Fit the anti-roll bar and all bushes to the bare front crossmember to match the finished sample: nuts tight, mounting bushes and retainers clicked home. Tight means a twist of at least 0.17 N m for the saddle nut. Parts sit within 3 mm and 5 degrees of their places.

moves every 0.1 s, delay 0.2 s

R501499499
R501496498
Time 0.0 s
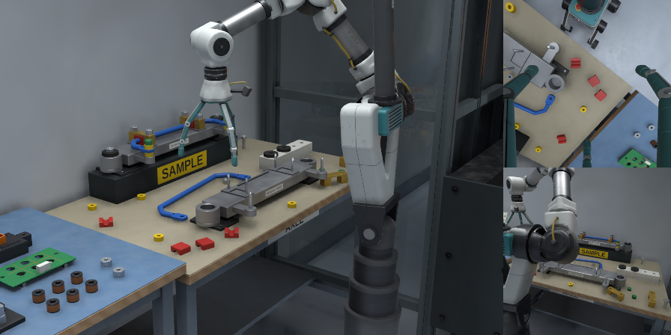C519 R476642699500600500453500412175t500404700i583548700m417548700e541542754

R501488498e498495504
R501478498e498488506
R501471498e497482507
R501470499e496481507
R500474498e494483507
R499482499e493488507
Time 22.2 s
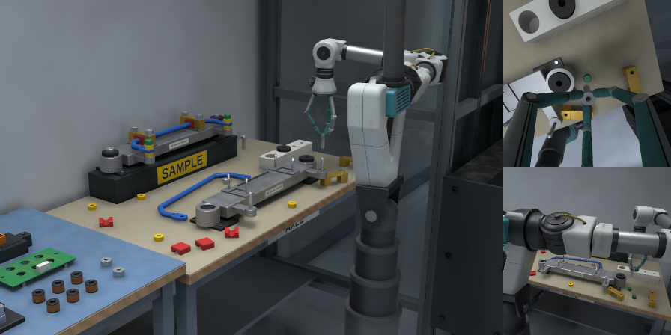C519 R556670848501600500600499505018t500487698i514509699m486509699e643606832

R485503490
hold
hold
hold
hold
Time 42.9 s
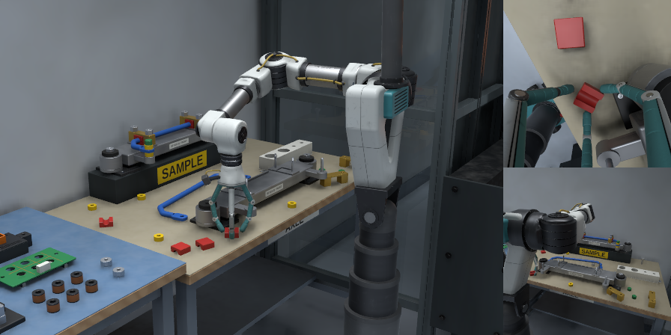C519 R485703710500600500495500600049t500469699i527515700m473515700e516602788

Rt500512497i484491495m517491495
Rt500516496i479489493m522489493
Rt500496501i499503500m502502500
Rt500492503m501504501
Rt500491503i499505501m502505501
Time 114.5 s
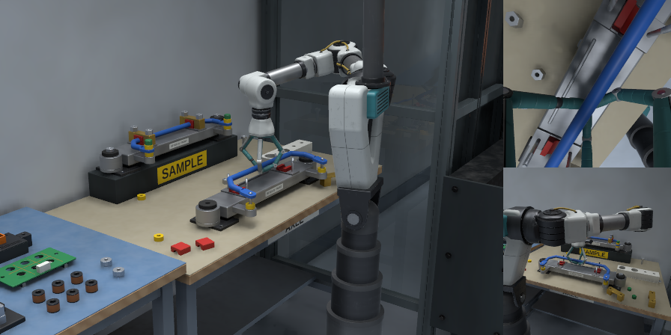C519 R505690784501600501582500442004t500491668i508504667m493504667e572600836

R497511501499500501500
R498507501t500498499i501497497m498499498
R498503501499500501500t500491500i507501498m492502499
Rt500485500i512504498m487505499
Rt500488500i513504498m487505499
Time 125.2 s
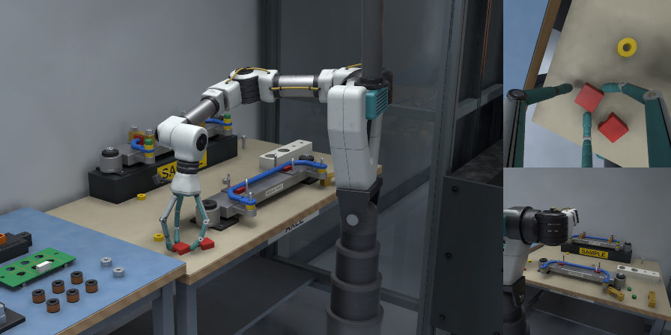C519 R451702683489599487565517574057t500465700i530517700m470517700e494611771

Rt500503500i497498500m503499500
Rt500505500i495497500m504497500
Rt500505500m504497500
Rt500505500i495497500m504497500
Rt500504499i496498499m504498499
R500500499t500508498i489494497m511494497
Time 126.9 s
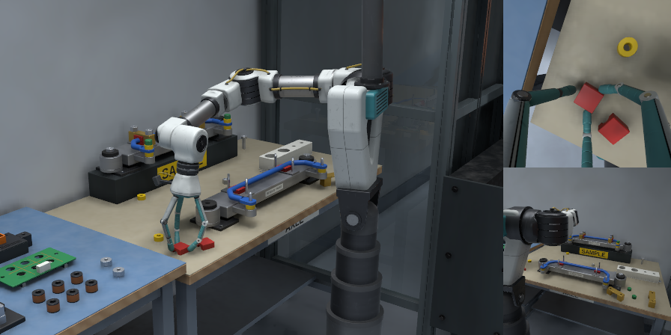C519 R451703683489599487565517574044t500473699i525514700m475514700e494611771

R501474499i495500499
R500457499m505499499
R500442498i495499499
R501432498
R502431500i494498499m506499498
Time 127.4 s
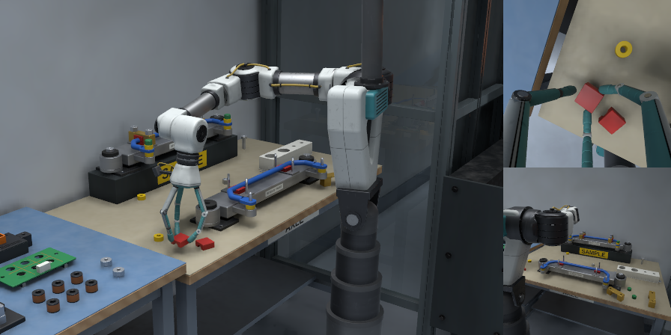C519 R451694683488598487565517574044t500473699i525515700m475515700e494608772

R503435503m506498498
R507447511500499499500i494498499
R513460523500498499500
R519475537i493498499m506499499e520485538
R524486549500498500500
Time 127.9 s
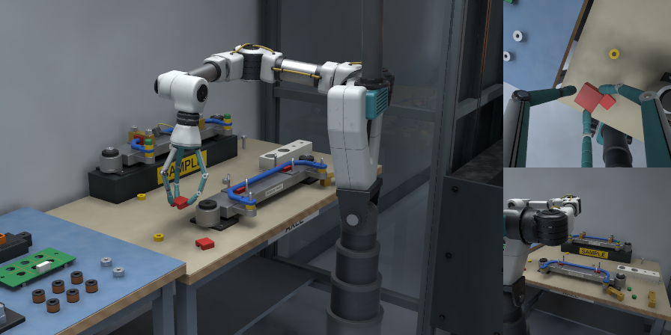C519 R452668685489599487565517574043t500473699i525514700m476514700e496594775

R529495557500497500500
R532498561i493498498m507499498
R533499564501497499500i492498498
R533499564501497499500
R533499564501497499500
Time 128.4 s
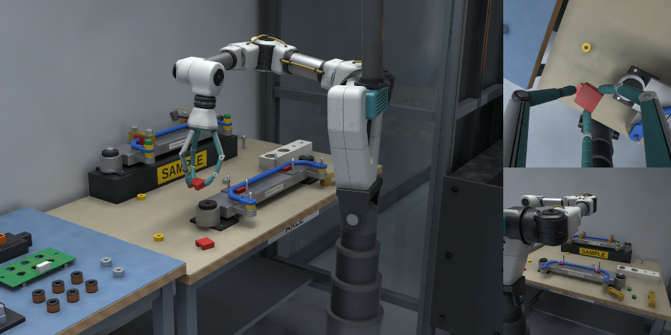C519 R462663707488598486562518576043t500473699i524513700m476514700e507590795

R533499564501497499500m508498499
R533499564501497499500e559507547
R533500563500497499500m509498499e563507543
R531502560500497499500i492499498e564507538
R529507556i491499498
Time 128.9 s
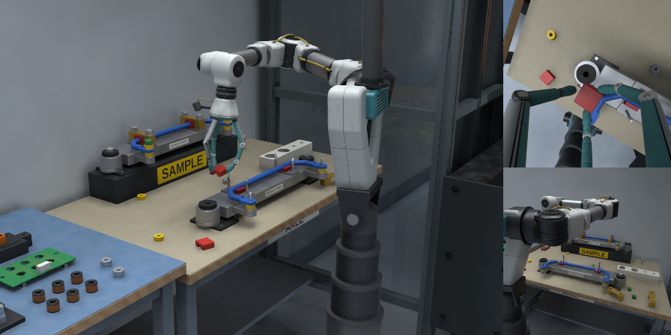C519 R475663735489598486559517579043t500473699i524513700m475514700e528593817

R525518546501498499500m509498498
R518534534
R511540520
R505536509501499500500m510498498
R502524502
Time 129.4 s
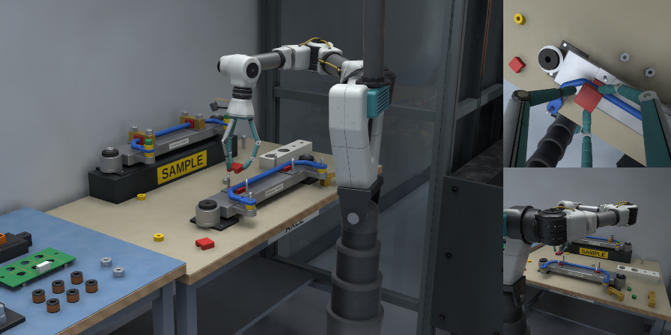C519 R485671756491599486556517581042t500473699i524513700m476513700e551597831

Ri490499498
R500504498
Rm510498497
hold
Rm511498497
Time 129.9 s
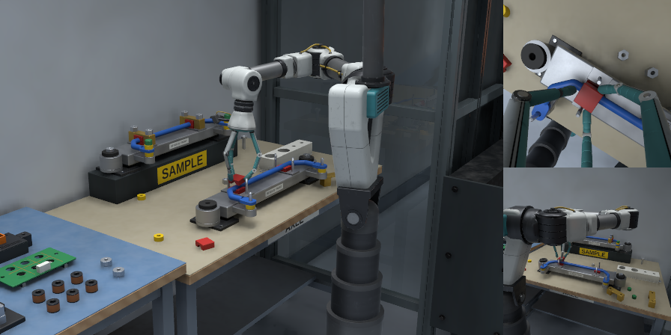C519 R486679758491599486556517581042t500473699i524513700m476513700e553602832

hold
Ri489499497
R501502497
R501506496
R501510496m511499498
R500510497
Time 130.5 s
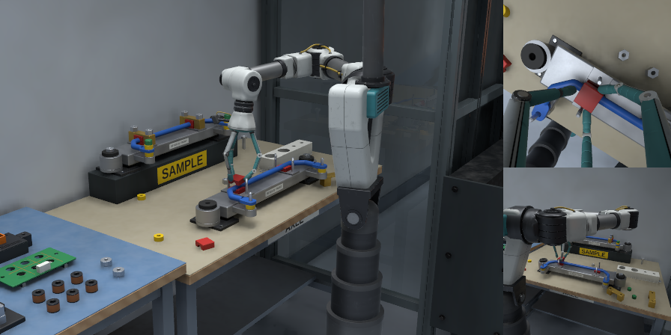C519 R486679757490599486556517581042t500473699i524514699m476513699e553602832

R500509498i488498498
R500508498t500497500i492500498m508501498
Rt500492500i496503498m504504498
Rt500493500i497503498m502504498
Ri497503499m501504499
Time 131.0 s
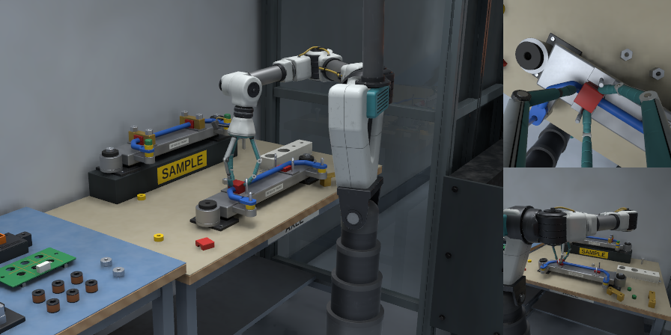C519 R486684757490599486556517581044t500471699i525514699m476514699e552604831

Ri498502499m500503499
Ri499502500m499502500
Ri499501500m498501500
Ri500500501m497500501
Rm495499501
Ri501500500m496499501
Ri501500500
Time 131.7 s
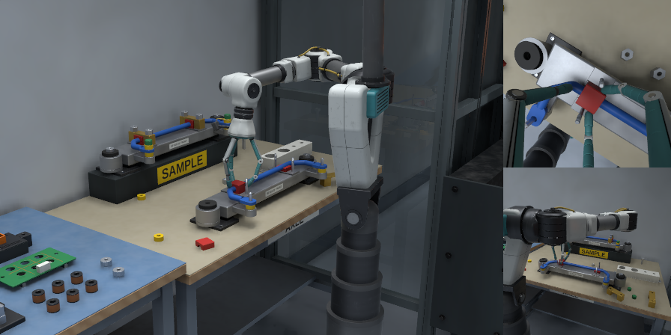C519 R486684757490599486556517581054t500465699i527518699m473518698e552605831

Ri501500500
Ri502499500
R501495499
R501488499
R500475499
R500460498e504481501
R499452495500501500500
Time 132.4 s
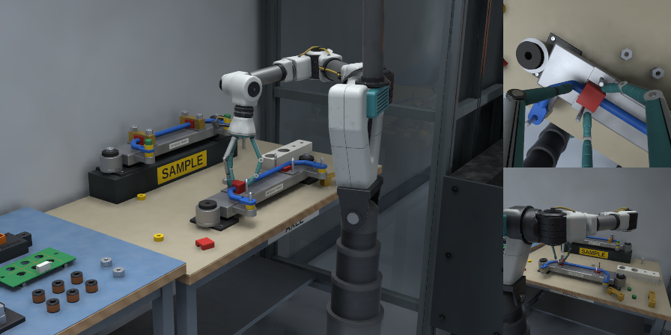C519 R486682757490599486556517581056t500465699i530517699m470517699e553604832

R497452488500502500500
R494462476500503499500t500499500i501501500m499500500
R489476463500505499500
R485488450500506499500
R481496440500508500500e447490472
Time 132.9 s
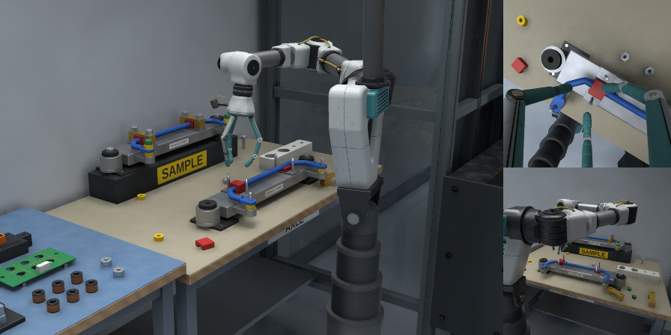C519 R485665753490599486558517580057t500465699i530518699m470517699e550596830

R480498433500509500500e443488465
R479499430500510501500
R479498429500510501500
R480500429500510501500
R479500431500510501500
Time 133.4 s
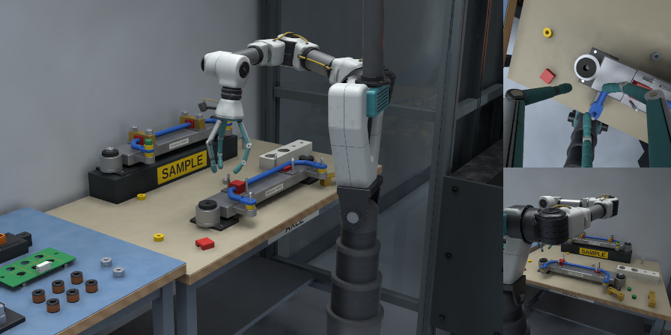C519 R477663727489599488567516572058t500464699i530518699m470517699e527591817

R480500433499509501500e456492448
R482506438499508501500
R485517446499507501500
R488532459500506500500
R493547473
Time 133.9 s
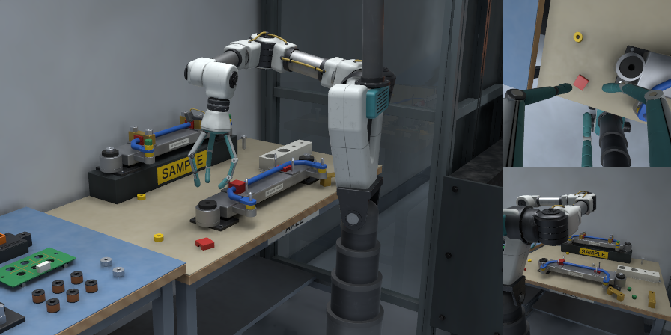C519 R469665700487599489576516563058t500464699i530518699m470517699e506588794

R497557486
R499562495
R501556499499500501500
R501544499
R501527499
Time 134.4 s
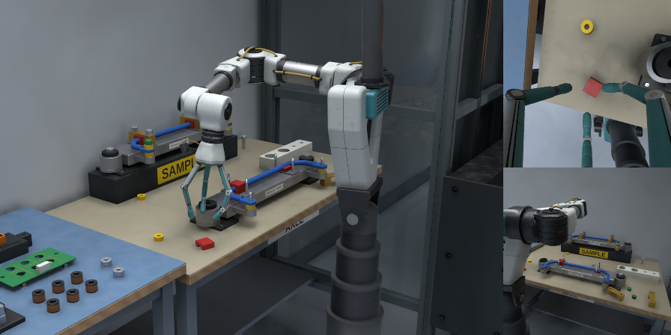C519 R466686691487599490579516559058t500464699i530518699m470517699e499597782

R501513499
hold
hold
hold
R500504498
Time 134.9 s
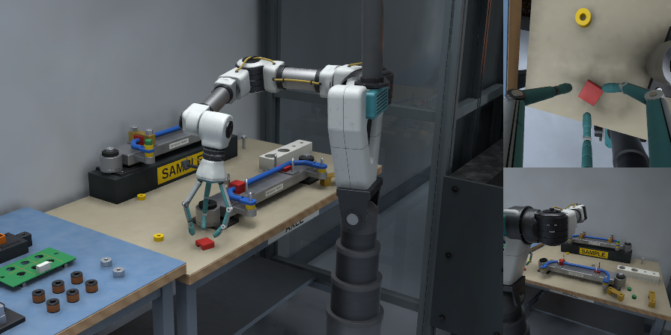C519 R467695691487599489579517559058t500464699i530518699m470517699e498604782

R500509498
R500515498501500501500
R500517499
R501516499
R500514499
R501509499
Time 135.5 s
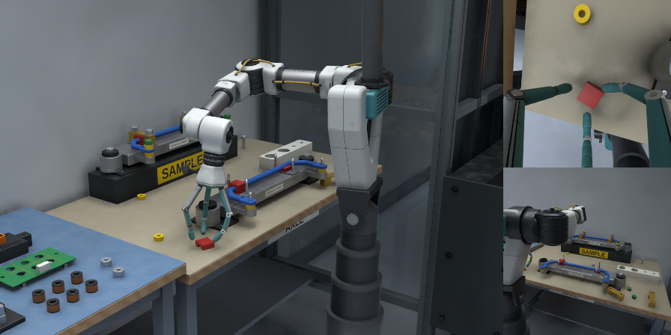C519 R466699691486599490579517559058t500464699i530518699m470517699e498606781

hold
hold
Rt500502500i499499500m502499500
Rt500505500i497498500m504498500
R500499499
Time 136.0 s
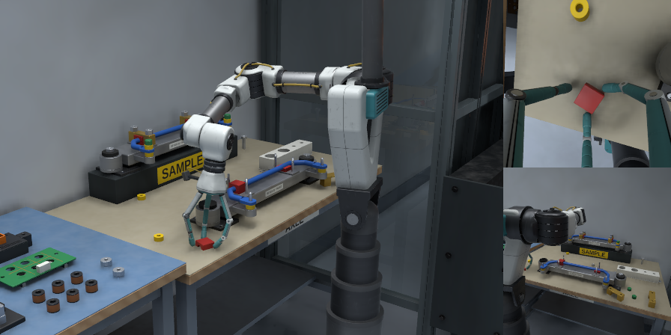C519 R466703691486598490579517559058t500464699i530518699m470517699e498609781

Rt500505500i497498500m504498500
Rt500505500i497498500m504498500
Ri497498500
Rt500502500i497498500
Rt500503499i496498499m504498499
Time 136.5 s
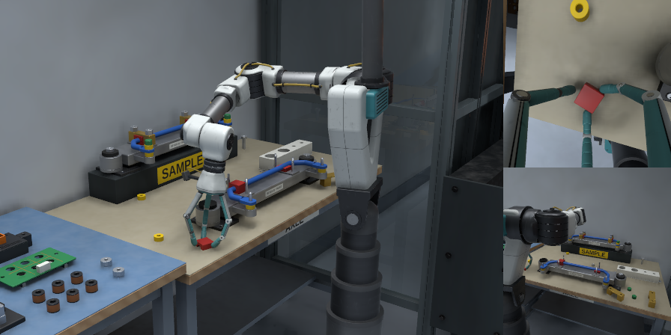C519 R466703691486598490579517559045t500472699i527515699m475514699e498609781

Rt500508498i489494497m512493497
Rt500514496i481490494m519489494
Rt500513496i480490494m520490494
Rt500494502i498501501m500502501
Rt500492502m500503501
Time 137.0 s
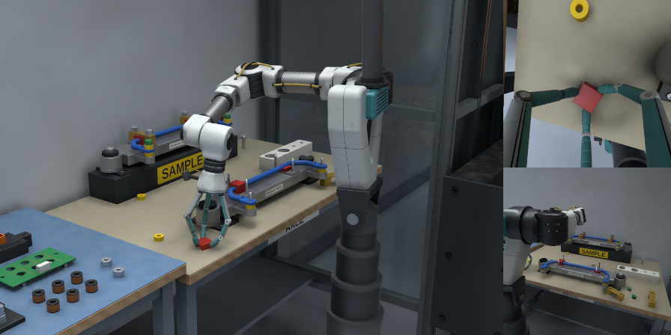C519 R466703691486598490579517559037t500479698i525512698m477511699e498609781

Rt500491503i498502502m500503501
Rt500497501i497501501
Rt500501500i496501500m502502500
Rt500503499m503501500
R501495499i496500499
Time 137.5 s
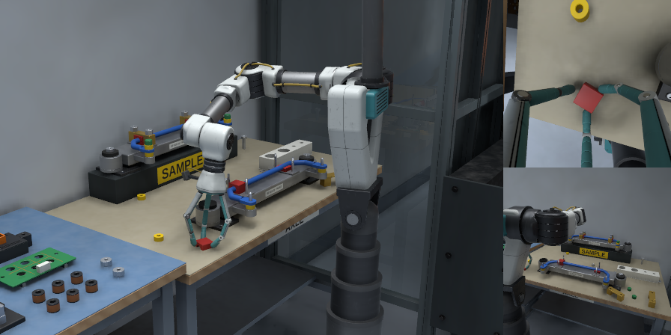C519 R466703691486598490579517559045t500470700i525514701m475514700e498609781

R501488499i496500499
R501474499m504500499
R500457498i496499499m505500499e502474504
R500442498
R500431498i495499498m505499498
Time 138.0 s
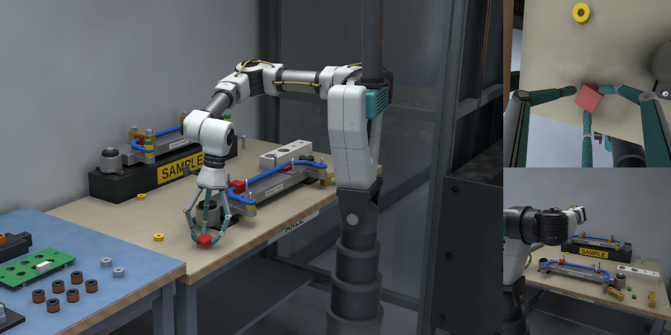C519 R467698691486598490579517559044t500473699i524515700m475515700e498607782

R502431500i495499498m506498498
R504435503
R508447512500499499500i494498499m506498499
R513460524500498499500m506498499
R520475538500497499500
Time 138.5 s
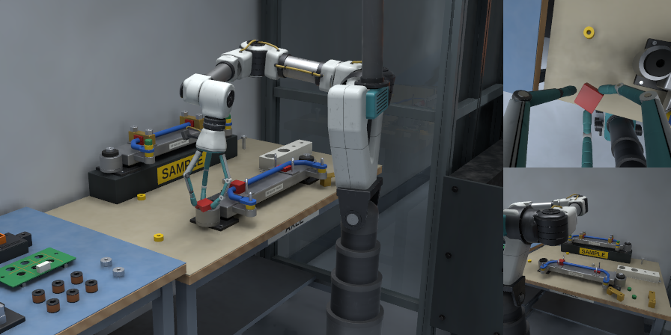C519 R467672692486598490578518559043t500473699i525514699m475515699e500592784

R525487549500496500500m507498499
R529495557501496500500e542500555
R532498562501495500500i493499499e549504557
R533499564501495499500e556505556
R533499564501495499500m507499498e560508554
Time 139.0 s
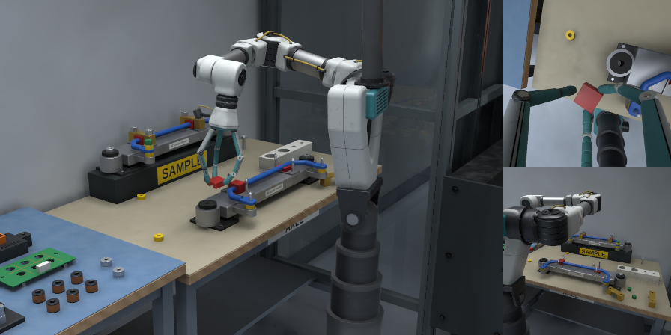C519 R475663710486598489576518563043t500473699i525514700m476513700e511588800

R533499564501495499500i492499498m508499499e566508551
R533500564501495499500
R533499564500495499500
R533499564500495499500
R533499564500495499500i492499498m509498498
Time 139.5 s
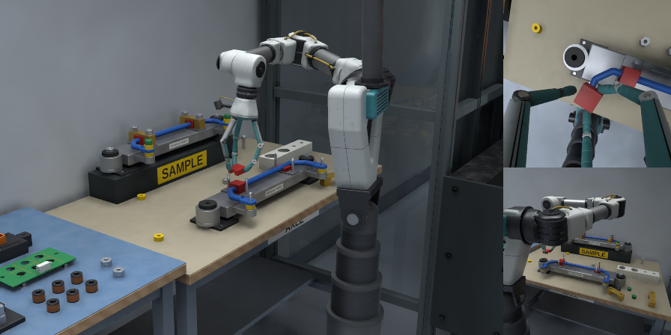C519 R489663738487598488571517569042t500473699i524513700m475514700e536590823

R534499563501495499500
R533499563501495500500e586512517
R533499564501495500500i491499498e585511510
R533499564501495500500e583511504
R533499564501495499500m510499497
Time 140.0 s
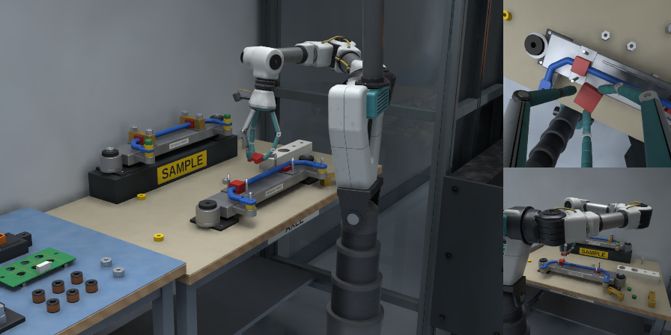C519 R502663766488598487565518574042t500473699i524513699m476513700e570597836

R533499564501495499500
R533498564501495499500
R532502561500495500500i490499498
R529507556500495500500
R524518546501496500500
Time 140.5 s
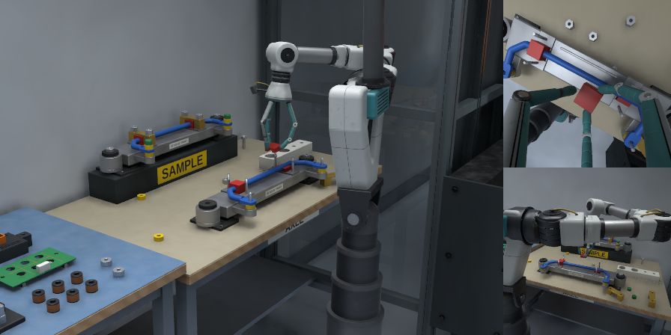C519 R515663793489599487560517578042t500473699i524514699m476513699e602602836

R517532534501497500500m510499498
R511539521i489499498
R506536510m511499498
R503524503
Ri489498498
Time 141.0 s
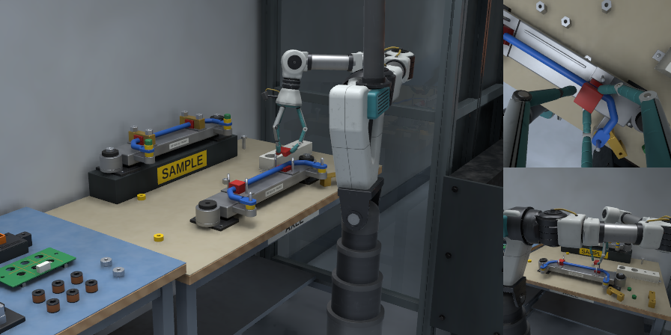C519 R523674810490598486556518581042t500473699i524514699m476513699e618605832

Rm511498498
hold
hold
R499500499499500498500i488498498m512498498
R497502498498500496500
R496505498496500495500
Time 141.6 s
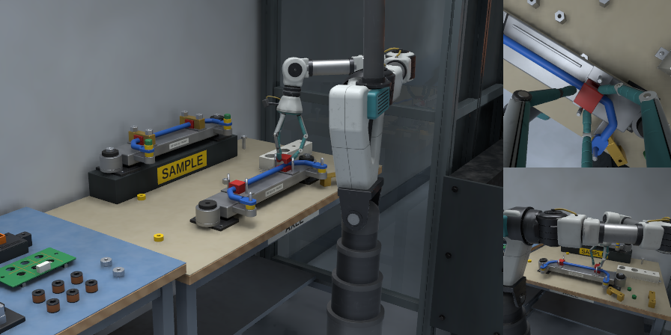C519 R523679811490598486556517581042t500473699i524514700m476514699e619606831

R496506498496501494500
R497507499496501495500
R498507499
R499508499499500498500i487497497
R500508498t500497500i490499497m510499497
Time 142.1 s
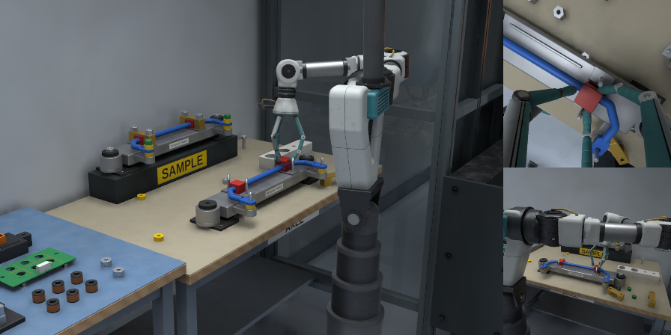C519 R522681810496598482558517580042t500473699i524514700m476514700e613606833

R501505498t500492500i495502498m505503498
Ri496503498m503503498
Ri497503498m503504498
Ri498503499m502503499
Ri499502500m501503500
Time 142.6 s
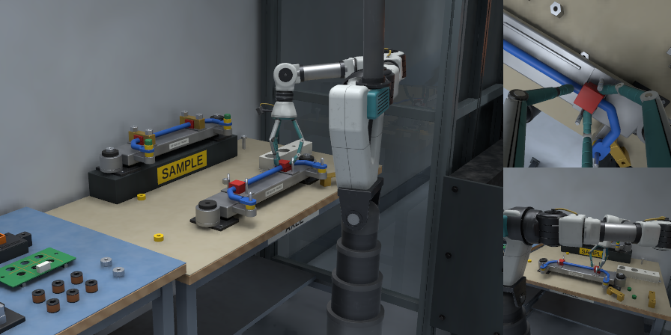C519 R522684810498598481558517580048t500466699i525515699m475515699e612606834

Ri500502500m500502500
Ri501501501m499501500
Ri501501501m498501500
Ri502500501m498500500
Ri503499501m497499501
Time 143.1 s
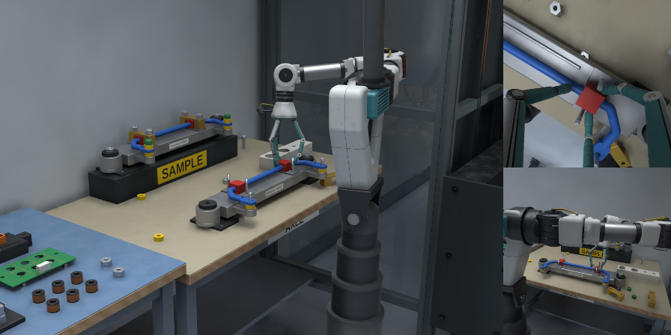C519 R522684810498598481558517580053t500465699i526518698m474519699e612606834

Rm497499501
Ri502500500
R500495499
R500488499i501500500
R500479499
R501470498
R505470499501497501500t500501500m500499500
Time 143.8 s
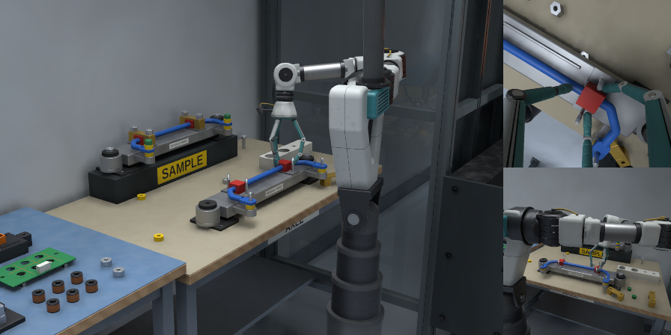C519 R522683810498598481558517580057t500465699i530518699m470518699e612606834

R512476501502492501500
R522486504503485502500
R533493507504477503500
R542497510505470504500
R548498511507466504500
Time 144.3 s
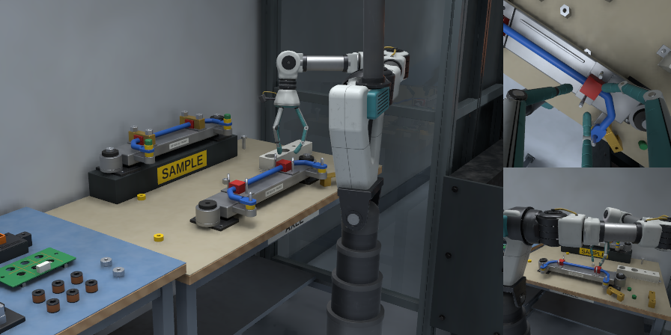C519 R525673811498598482552516584056t500466699i530518700m470517699e615605833

R551498512507464503500
R551498512507463502500
R551498512507462502500e548512470
R550499512507463501500e544515468
R547504510506465501500e543516466
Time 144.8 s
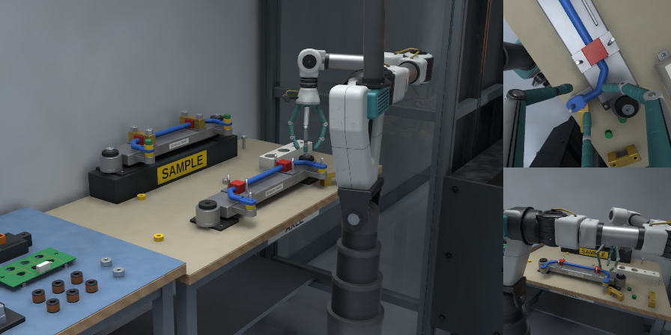C519 R544673817499600490507510599056t500466699i530518700m470517699e634606824

R542513509505469500500
R533526508504475499500
R523538505503483499500
R513542502502491499500e511501489
R506536500e506502494
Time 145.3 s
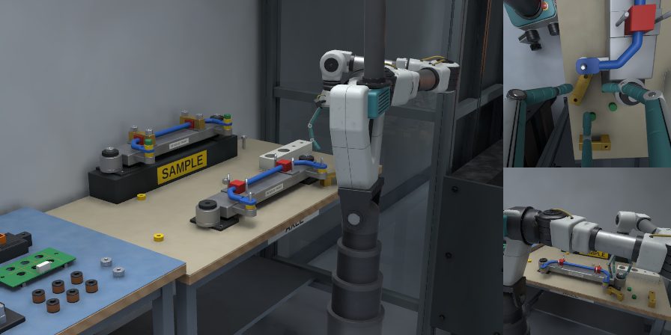C519 R563677823499600499460501591056t500466699i530518700m470517699e651610811

R502523500501499500500
R500511499
hold
hold
hold
